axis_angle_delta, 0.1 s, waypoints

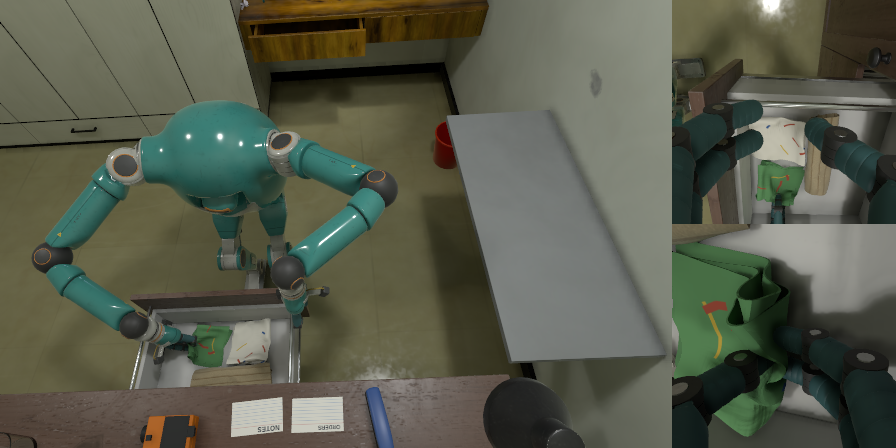R 511 -148 605, 0 31 -95, -1 -95 -31, 0, tips 0 -13 144, 12 1 145, -12 1 145. L 516 248 876, 1 -1 -100, 100 -3 1, 28, tips 0 23 145, 12 -22 146, -12 -22 147. Base. Camera 858 371 1840, -53 -1 -85, 5 100 -5

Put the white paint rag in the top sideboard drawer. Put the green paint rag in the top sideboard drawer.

right position: 0.0 0.0 0.0; gripper: 3.0; thumb: 0.0 -1.0 0.1; index: 0.0 2.2 0.2; middle: 0.0 2.2 0.1
left position: 0.0 -0.1 0.0; rotation: 0.01 0.03 -1.00 0.6; gripper: 2.9; thumb: 0.0 0.0 0.0; index: 0.0 -0.1 0.0; middle: 0.0 0.0 0.0
base: 0.0 0.0 0.0
